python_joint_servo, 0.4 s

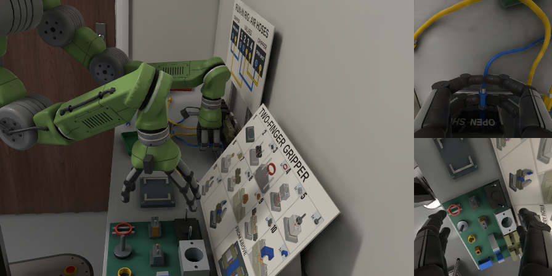R joints 39 -40 81 82 116 161 105, 357 -380 137, 15 4 -99, 85 -52 10, 126, tips 18 -74 147, 18 74 147, -18 74 147, -18 -74 147. L joints -26 44 -2 60 136 125 62, 590 -46 31, 1 0 -100, 17 99 0, 0, tips 19 9 130, 18 -5 129, -18 -11 129, -18 12 129. Torso joints 746. Base. Camera 185 -992 642, 34 80 -49, 94 -34 10
right.servo_j([0.676, -0.696, 1.413, 1.428, 2.027, 2.815, 1.825])
right.gripper.move(0.126)
right.move_thumb(0.018, -0.074, 0.147)
right.move_index(0.018, 0.074, 0.147)
right.move_middle(-0.018, 0.074, 0.147)
right.move_ring(-0.018, -0.074, 0.147)
left.servo_j([-0.447, 0.764, -0.040, 1.043, 2.371, 2.187, 1.080])
left.gripper.move(0.000)
left.move_thumb(0.019, 0.009, 0.130)
left.move_index(0.018, -0.005, 0.129)
left.move_middle(-0.018, -0.011, 0.129)
left.move_ring(-0.018, 0.012, 0.129)
torso.move(0.746)
base.move(0.000, 0.000, 0.000)

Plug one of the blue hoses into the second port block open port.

right.servo_j([0.671, -0.684, 1.408, 1.418, 2.026, 2.814, 1.830])
left.servo_j([-0.438, 0.852, -0.077, 0.934, 2.425, 2.094, 1.126])
left.move_thumb(0.019, -0.010, 0.116)
left.move_index(0.018, 0.021, 0.107)
left.move_middle(-0.018, 0.015, 0.109)
left.move_ring(-0.018, -0.015, 0.110)
